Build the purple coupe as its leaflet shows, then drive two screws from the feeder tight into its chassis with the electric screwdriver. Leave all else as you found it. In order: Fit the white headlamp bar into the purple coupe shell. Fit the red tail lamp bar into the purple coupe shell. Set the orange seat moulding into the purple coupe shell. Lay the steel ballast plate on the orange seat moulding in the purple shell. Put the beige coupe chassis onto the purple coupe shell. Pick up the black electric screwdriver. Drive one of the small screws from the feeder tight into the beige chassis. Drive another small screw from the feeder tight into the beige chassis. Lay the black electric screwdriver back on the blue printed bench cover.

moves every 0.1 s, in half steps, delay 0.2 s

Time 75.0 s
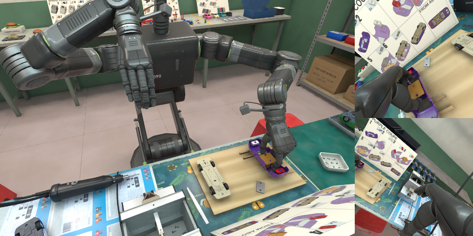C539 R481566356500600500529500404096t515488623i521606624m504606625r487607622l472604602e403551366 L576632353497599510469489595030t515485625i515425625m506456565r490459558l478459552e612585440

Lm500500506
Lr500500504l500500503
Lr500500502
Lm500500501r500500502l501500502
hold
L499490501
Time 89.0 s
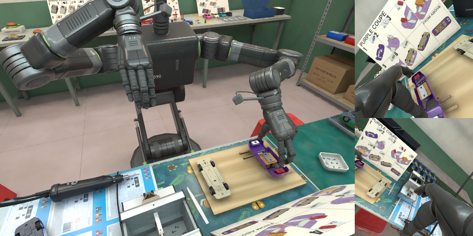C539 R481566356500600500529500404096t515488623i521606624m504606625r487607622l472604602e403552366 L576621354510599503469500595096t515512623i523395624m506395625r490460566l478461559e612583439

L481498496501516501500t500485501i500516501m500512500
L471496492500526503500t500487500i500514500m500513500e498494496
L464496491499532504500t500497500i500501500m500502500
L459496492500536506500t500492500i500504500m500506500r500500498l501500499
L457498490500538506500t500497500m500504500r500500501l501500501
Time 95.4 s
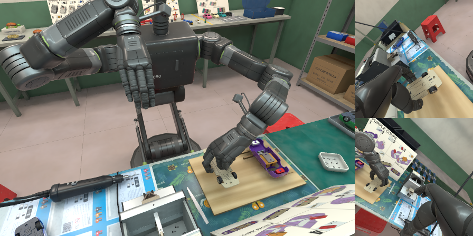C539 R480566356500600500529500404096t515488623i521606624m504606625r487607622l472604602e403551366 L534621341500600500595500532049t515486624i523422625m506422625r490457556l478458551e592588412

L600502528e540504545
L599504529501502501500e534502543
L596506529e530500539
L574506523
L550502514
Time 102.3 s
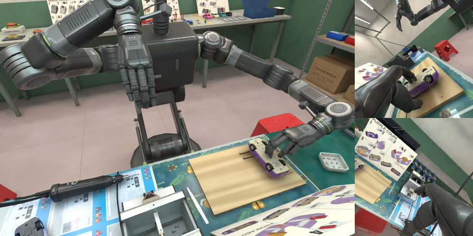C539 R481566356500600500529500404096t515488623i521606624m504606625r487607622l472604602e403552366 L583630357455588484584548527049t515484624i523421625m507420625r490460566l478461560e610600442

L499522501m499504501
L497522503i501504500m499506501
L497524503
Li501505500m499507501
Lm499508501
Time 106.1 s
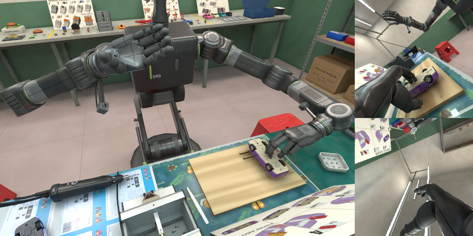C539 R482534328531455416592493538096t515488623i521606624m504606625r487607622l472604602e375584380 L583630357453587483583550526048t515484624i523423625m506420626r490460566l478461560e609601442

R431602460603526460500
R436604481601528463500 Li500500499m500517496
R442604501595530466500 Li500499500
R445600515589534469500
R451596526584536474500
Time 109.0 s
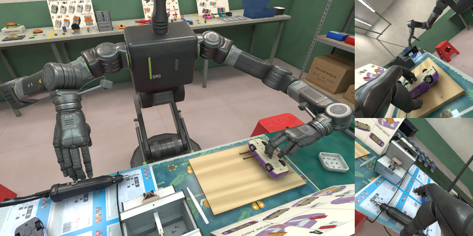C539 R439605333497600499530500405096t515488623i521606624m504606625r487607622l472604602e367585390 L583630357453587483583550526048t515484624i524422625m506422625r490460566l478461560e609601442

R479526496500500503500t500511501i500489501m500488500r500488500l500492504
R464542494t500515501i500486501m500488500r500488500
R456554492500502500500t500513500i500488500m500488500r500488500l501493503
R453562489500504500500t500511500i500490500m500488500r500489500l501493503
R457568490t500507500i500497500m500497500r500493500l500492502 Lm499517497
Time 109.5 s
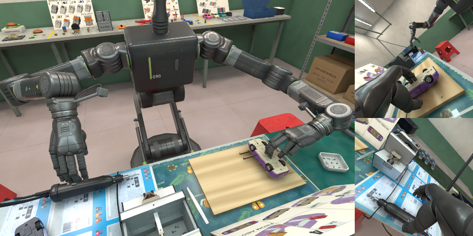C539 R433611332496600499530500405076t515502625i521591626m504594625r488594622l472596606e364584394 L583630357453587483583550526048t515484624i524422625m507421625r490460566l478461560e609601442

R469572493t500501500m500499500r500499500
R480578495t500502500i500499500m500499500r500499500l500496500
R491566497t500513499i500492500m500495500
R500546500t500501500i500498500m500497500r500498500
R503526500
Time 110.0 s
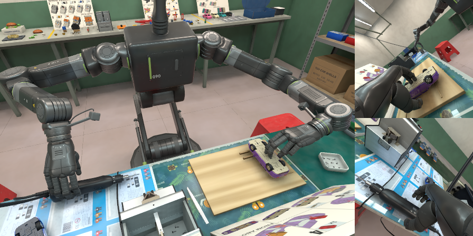C539 R424630330496600499529501404060t515510624i521585626m504586625r488585622l472586609e358582403 L583630357453587483583550526048t515484624i524422625m506422625r490460566l478461560e609601442

R503516500i500502500
R503508500
R503502500
hold
hold
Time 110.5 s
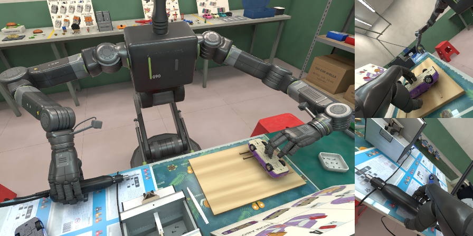C539 R424636330496600499528500404058t515511624i521583626m504583625r488584622l473586609e358583404 L583630357453587483583550526048t515484624i524422625m506422625r490460566l478461560e609601442

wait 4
Rt500504500i500497500m500496500r500496500l500495500 Lm500516498
Rt500505500i500495500m500495500r500495500l500494500
Rt500505500m500495500r500495500l500494500
R503498500t500504500i500495500m500495500r500495500l500494500
Rt500504500i500495500m500495500r500495500l500494500 Lm499516498
Rt500504500i500494500m500495500r500495500l500494500
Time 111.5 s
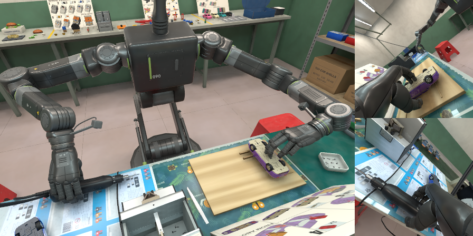C539 R424636330496600499528500404048t515515624i521579626m504578625r488579622l473579609e358583404 L583630357453587483583550526048t515484624i524422625m507422625r490460566l478461560e609601442

Rt500504500i500494500m500495500r500495500l500494500
R503498500t500504500i500497500m500500499r500495500l500500501
Rt500502500i500498500m500499500r500494500l500500501
Rt501516497i500491498m500496499r500498499l500499500
Rt502530491i500484495m500491498r500495499l500499499
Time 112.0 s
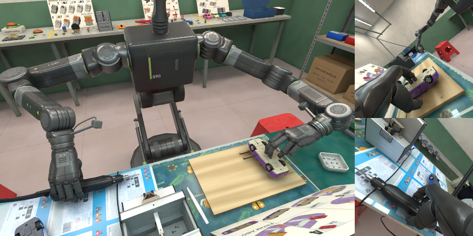C539 R424636330496600499529500404039t515519625i521573626m504574625r488572622l472573610e358583404 L583630357453587483583550526048t515484624i524422625m506422625r490460566l478461560e609601442

Rt503537487i499480494m500490497r500494498l500499499 Lm500515498
Rt503535487l500498500
Rt503536487i499479494m500489497
Rl501497500
R501498499
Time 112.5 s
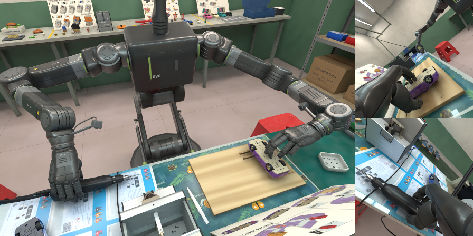C539 R424636330496600499529500404035t515522624i520571625m504572625r487572622l472572609e358583404 L583630357453587483583550526048t515484624i524422625m506422625r490460566l478461560e609601442

hold
hold
hold
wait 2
R504472496496498504500
R505444491492496506500 Lm499515498
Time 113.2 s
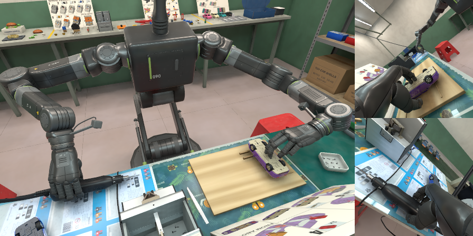C539 R424636330496600499529500404035t516521624i520571625m503572625r487572622l472571609e358583404 L583630357453587483583550526048t515484624i524422625m506421625r490460566l478461560e609601442

R514418483485490510500
R519408477482486516500t501536487l499499500
R525408474477482519500
R526418472475480521500
R530422473474480522500
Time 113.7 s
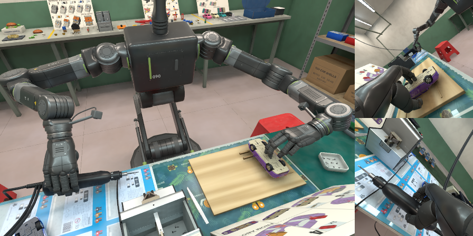C539 R426622327489599490535494407035t517521624i520571625m503571625r487571621l472570609e359583401 L583630357453587483583550526048t515484624i524422625m506422625r490460566l478461560e609601442

R532424475474480522500t499536487m501490497r501496499l501497500
R536424479475480521500
R536424482475480521500
R539428484474478522500e522494468
R541432486474478522500 Lm500515499
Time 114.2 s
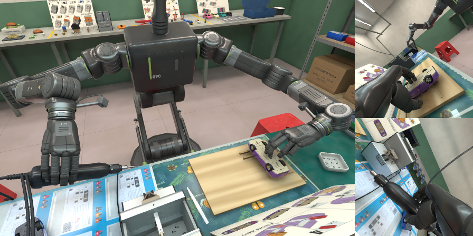C539 R432602319476590465553482417035t518521624i520571625m504571625r487570621l472568609e365586392 L583630357453587483583550525048t515484624i524422625m506422625r490460566l478461560e609601442

R543436489475480521500t497536487l500498500
R545440490475480521500
R546444491474478522500
R548448493472478521500
R548454496474480519500
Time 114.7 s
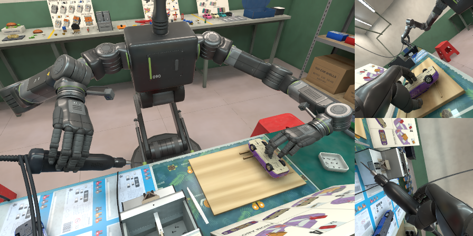C539 R442585315469574441571476434035t518521624i520571625m504571625r488570621l472568609e372585383 L583630357453587483583550526048t515484624i524422625m507421625r490460566l478461560e609601442

R548458498475480521500t496537486
R550464500474480522500 Lm499515498
R551468501474478522500
R551474504475478521500
R551478504475480521500t495536487
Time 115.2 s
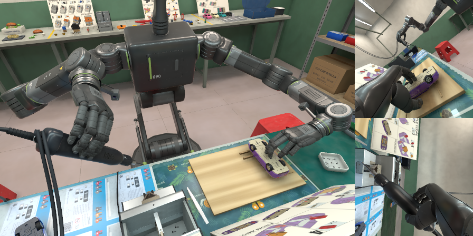C539 R454574312470552420586477454035t518521624i520571625m504571625r488570621l472568609e379585377 L583630357453587483583550526048t515484624i524422625m507421625r490460566l478461560e609601442

R553484505474480522500
R551486507474478522500
R550490508474478522500t494536486l501499500
R548492510475478521500
R549498512474478522500e506502497
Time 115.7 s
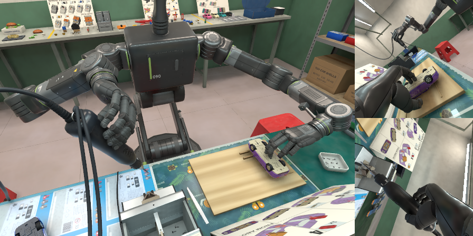C539 R467568313479527406596486475035t518521624i520571625m504571625r488570621l472568609e383586374 L583630357453587483583550525048t515484624i524422625m506421625r490460566l478461560e609601442

R544498514475480521500e504500498 Lm499516498
R536500511481484515500e501502499
R523500508488488510500t493536486l500498499
R514500505493494507500
R509496503495496506500
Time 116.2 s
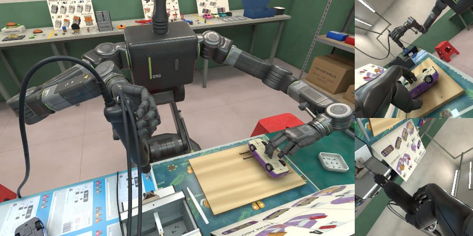C539 R479567315494504400600499494035t517522624i520572625m504571625r488570621l472568610e385587373 L583630357453587483583550525048t515484624i524422625m506421625r490460566l478461560e609601442

hold
hold
Lm500516498
hold
hold
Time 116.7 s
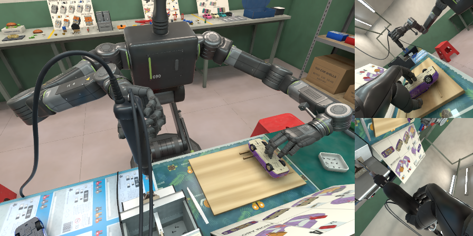C539 R481567316497499400600502497035t517521624i520571625m504571625r488570621l472568609e385587373 L583630357453587483583550525048t515484624i524422625m506421625r490460566l478461560e609601442

hold
Rt492536486m501490496
hold
hold
hold
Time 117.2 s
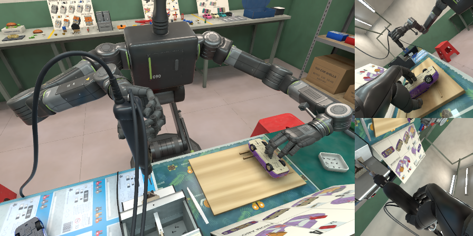C539 R481567316497500400600502497035t516521624i520571625m504571625r488570621l472569609e385587373 L583630357453587483583550526048t515484624i524422625m507421625r490460566l478461560e609601442

hold
hold
hold
Lm499516498
hold
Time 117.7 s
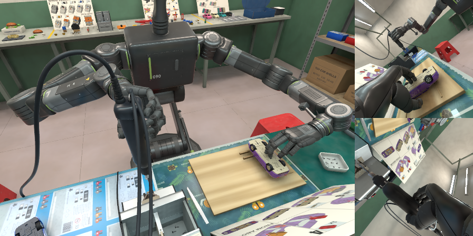C539 R481567316497500400600502497035t515521624i520571625m504571625r488570621l472569609e385587373 L583630357453587483583550526048t515484624i524422625m507421625r490460566l478461560e609601442

hold
hold
hold
hold
hold
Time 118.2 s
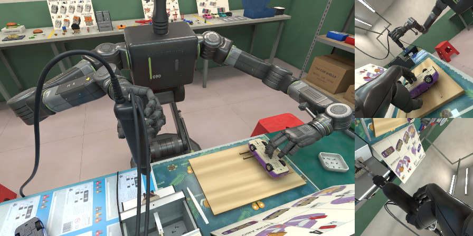C539 R481567316497500400600502497035t515521624i520571625m504571625r488570621l472569609e385587373 L583630357453587483583550526048t515484624i524422625m506421625r490460566l478461560e609601442

hold
hold
hold
R505502494496500504500
R509508487495500509500
R509510487496500507500
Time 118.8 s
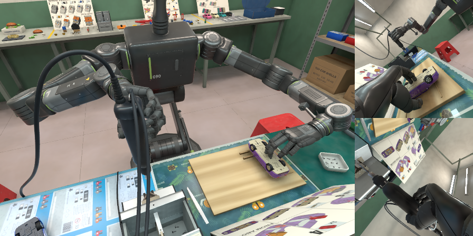C539 R481567316497500400600502497035t515521624i520571625m504571625r488570621l472569609e385587373 L583630357453587483583550525048t515484624i524422625m506421625r490460566l478461560e609601442

R507504493496500504500
R504504498
R503502500
hold
hold
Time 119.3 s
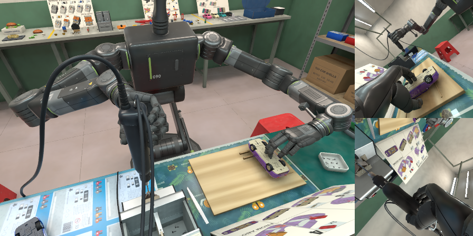C539 R482569313497496400600506496035t515521624i520571625m504571625r488570621l472569609e387588372 L583630357453587483583550525048t515484624i524422625m506421625r490460566l478461560e609601442

hold
hold
hold
R500496503
Ri501480494r501497500l499498500
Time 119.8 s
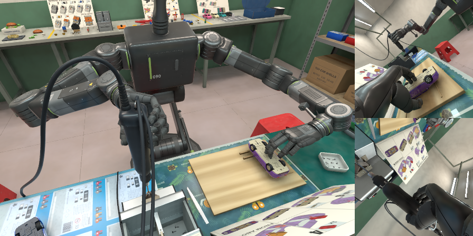C539 R482570313497496400600506496035t515521624i520571625m504571625r488570621l472569609e387589372 L583630357453587483583550525048t515484624i524422625m506421625r490460566l478461560e609601442

hold
hold
hold
Ri499481495r500495499l500496500
R504498498
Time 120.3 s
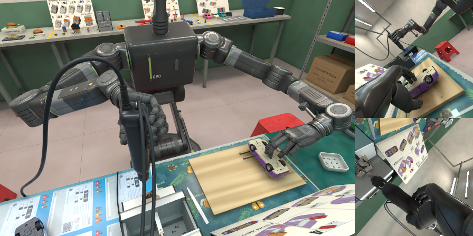C539 R482570314497496400600506496035t515521624i522571625m505571625r488571622l472570609e386589372 L583630357453587483583550525048t515484624i524422625m506421625r490460566l478461560e609601442

R507498498
R507498498
R506496500
hold
Rt495536487 Lm500517498
hold
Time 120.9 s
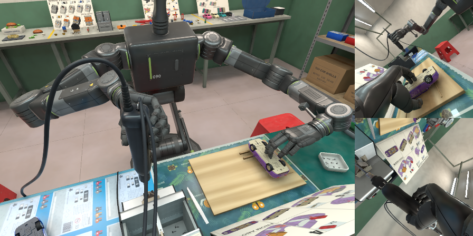C539 R483570313497496400600506496035t515521624i522571625m505571625r488571622l472570609e387589372 L583630357453587483583550525048t515484624i524422625m506421625r490460566l478461560e609601442

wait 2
R503498500 Lm499517498
R506500500
R506502500
R506502500
R503502500t496536487
hold
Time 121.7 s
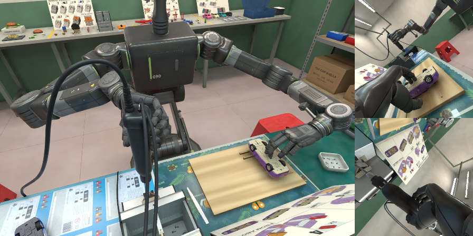C539 R483570313497496400600506496035t515521624i522571625m505571625r488571622l472570609e388589371 L583630357453587483583550526048t515484624i524422625m507421625r490460566l478461560e609601442

hold
hold
R501492501
R501488501
R501482501
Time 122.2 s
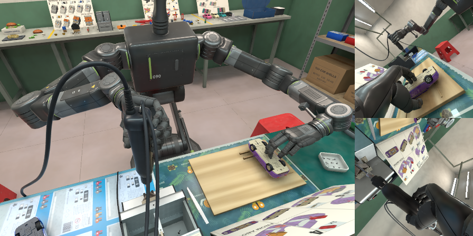C539 R484571313497496400600506496035t515521624i522571625m505571625r488571622l472570609e388590371 L583630357453587483583550526048t515484624i524422625m506421625r490460566l478461560e609601442

R501478501
R501476501
R501476501
Rt497536487 Lm499517497
R503492500
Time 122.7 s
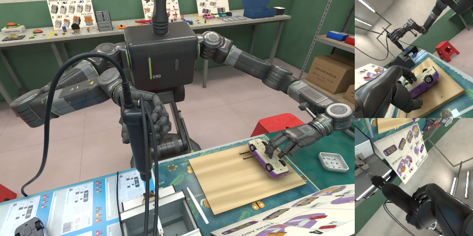C539 R484567313497496400600506496035t515521624i522571625m505571625r488571622l472570609e388588371 L583630357453587483583550526048t515484624i524422625m506421625r490460566l478461560e609601442

hold
R501496501
hold
Lm499517498
hold
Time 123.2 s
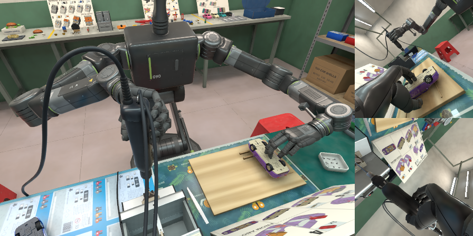C539 R484566313497496400600506496035t516521624i522571625m505571625r488571622l472570609e389587370 L583630357453587483583550525048t515484624i524422625m506422625r490460566l478461560e609601442

R506496505
R521494525500496500500
R538490547500494500500
R558486570500490500500
R569486581499490501500
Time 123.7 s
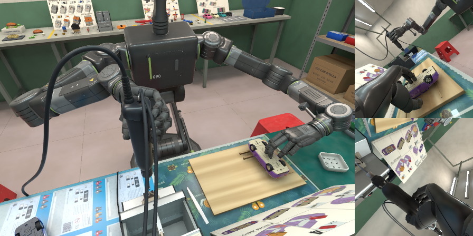C539 R485566315497496400600506497035t516521624i522571625m505571625r488571622l472570609e389587370 L583630357453587483583550525048t515484624i524422625m506422625r490460566l478461560e609601442

R578488584499488501500e571492465
R585492579500488500500e584492466
R589498572500488500500e591498470 Lm500517498
R593502568500486500500e595502474
R594508560499484501500e594504481
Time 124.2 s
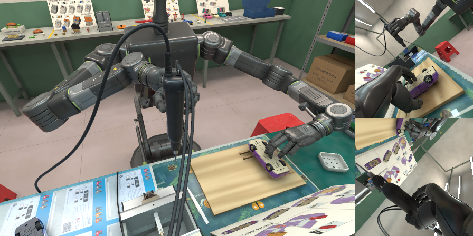C539 R502563334507496400600506506035t516521624i522571625m505571625r488571622l472570609e405586362 L583630357453587483583550525048t515484624i524422625m506421625r490460566l478461560e609601442

R595508556499484501500e596506488
R598510556500486500500t497536487i498481495l501496499e599506494
R597510555500486500500e596504500
R597512555500486500500e591504505
R597510555499484499500e588504511
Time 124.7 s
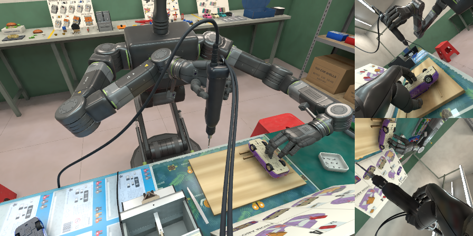C539 R528566351519496402598505519035t516521624i522571625m505571625r488571622l472569609e431588358 L583630357453587483583550525048t515484624i524422625m506421625r490460566l478461560e609601442

R595512553499484499500i500480495l500498500e584504515
R595518550499486501500e581506521
R596524546499488501500e582508527
R592528539500490500500e569496523
R572528529500492500500e549478515 Lm499518497
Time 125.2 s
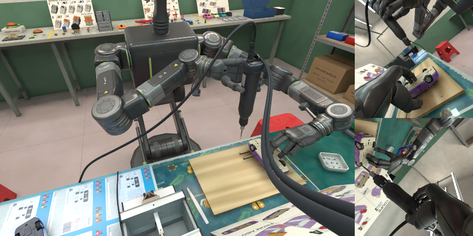C539 R554570365531495405595505530035t517521624i521571626m504571625r488570622l473569609e454590362 L583630357453586483583550525048t515484624i524422625m506421626r490460566l478461560e609601442

R546518515499494501500e527466506
R523510508499496501500e513470501
R513506504e507476498 Lm500519496
Rt494536487i499479494r500496499e503486500
hold
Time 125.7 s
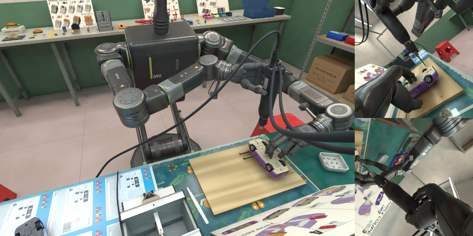C539 R570576372535495407593505535035t517521624i521571626m504571625r488570622l473568609e466586366 L583630357453586483583550525048t515484624i524422625m506421625r490460566l478461560e609601442

hold
hold
hold
hold
R497496500
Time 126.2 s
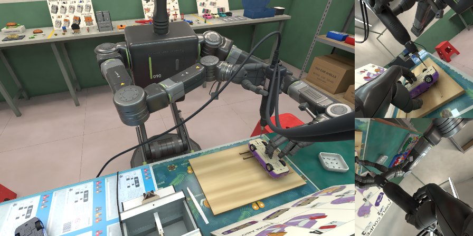C539 R571577372536495407593504536035t517521624i521571626m504571625r488570621l473568609e467584366 L583630357453586483583550526048t515484624i524422625m507421625r490460566l478461560e609601442

R496496499 Lm499519497
hold
Rt493536486
hold
hold
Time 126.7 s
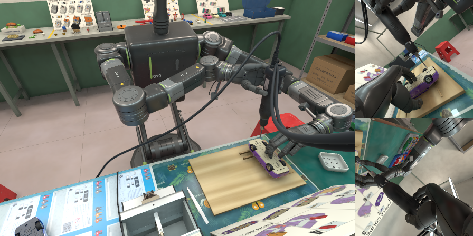C539 R571577372536495407593504536035t517521624i521571626m504571625r488570621l473568609e466584366 L583630357453586483583550526048t515484624i524422625m507421625r490460566l478461560e609601442

hold
hold
hold
hold
hold
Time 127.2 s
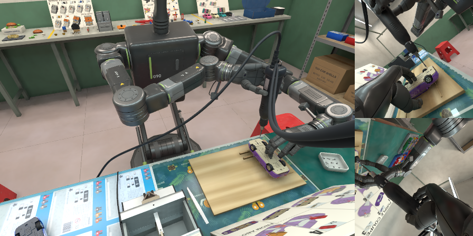C539 R571577372536495407593504536035t517521624i521571626m504571625r488570622l472568609e466584366 L583630357453586483583550525048t515484624i524422625m506421625r490460566l478461560e609601442

hold
Rt492536487i500479494l499498500
Lm499520496
hold
hold
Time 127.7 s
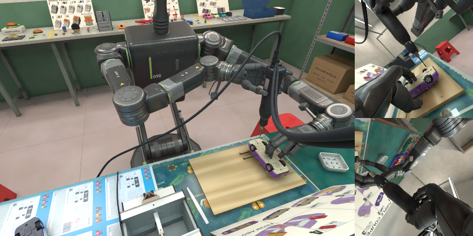C539 R571577372536495407593504536035t517521624i521571626m504571625r488570622l472568609e466584366 L583630357453586483583550525048t515484624i524422625m506421625r490460566l478461560e609601442

hold
hold
hold
R496504502e497492497
R492512503e494488495
R493512502e494484495
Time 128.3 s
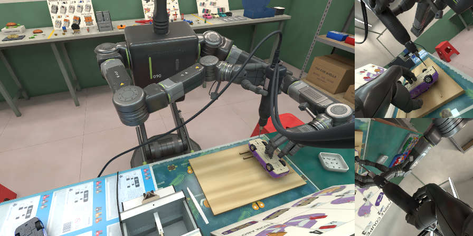C539 R571577372536495407593504536035t516521624i521571626m504571625r488570622l472569609e466584366 L583630357453586483583550525048t515484624i524422625m506421625r490460566l478461560e609601442

R494506500e496484496 Lm500520497
R497502500e497488497
Rt492536486i500480494m501490497l501497500e499496499
hold
hold
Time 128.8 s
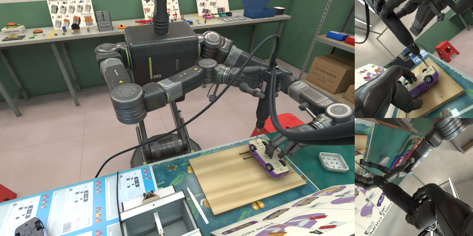C539 R569580372536495407593505536035t516521624i521571626m504571625r488570622l472569609e465582365 L583630357453586483583550525048t515484624i524422625m506421625r490460566l478461560e609601442

hold
hold
hold
R501498501
R506498500
hold
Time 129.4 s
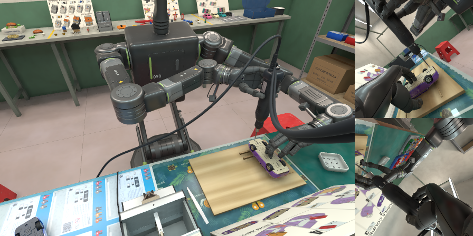C539 R569580372536495407593504536035t515521624i522571626m505571625r488570622l472569609e465582365 L583630357453586483583550526048t515484624i524422625m507421625r490460566l478461560e609601442

R503496500
hold
Rt494536487m500491497l500497499 Lm499521496
hold
hold
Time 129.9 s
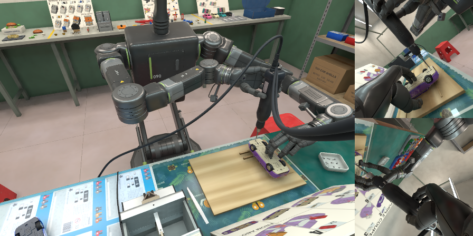C539 R570580372536495407593504536035t515521624i522570626m505571625r488570622l472570609e466582366 L583630357453586483583550526048t515484624i524422625m507421625r490460566l478461560e609601442

hold
hold
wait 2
R500500500
R501502501
R501504501
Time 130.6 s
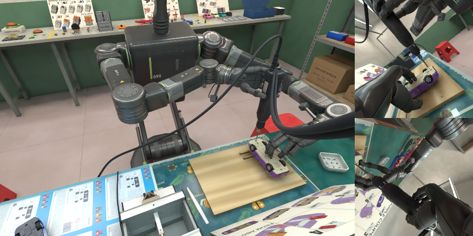C539 R570580372536495407593504536035t515521624i522571626m505571625r488570622l472570609e466582366 L583630357453586483583550525048t515484624i524422625m506421625r490460566l478461560e609601442

R500504503
R499504501
R500502500t495536487l499497500
R499500499
hold
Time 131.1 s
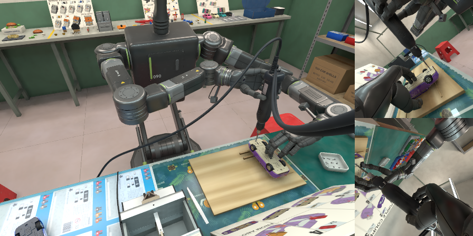C539 R571582372536495407593504536035t515521624i522571626m505571625r488570622l472570609e466583366 L583630357453586483583550525048t515484624i524422625m506421625r490460566l478461560e609601442

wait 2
R500502500
R500506500
R499510501
R499512501
R499512499 L500528503
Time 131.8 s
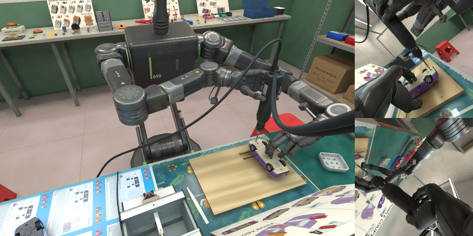C539 R571582372536495407593504536035t515521624i522571626m505571625r488570622l472570609e466584366 L583630357453586483583550525048t515484624i524422625m506421625r490460566l478461560e609601442

R500512497
R499510499
R499510499e500500500
Rt497536487l501496500e500498500 Lm500520496
hold
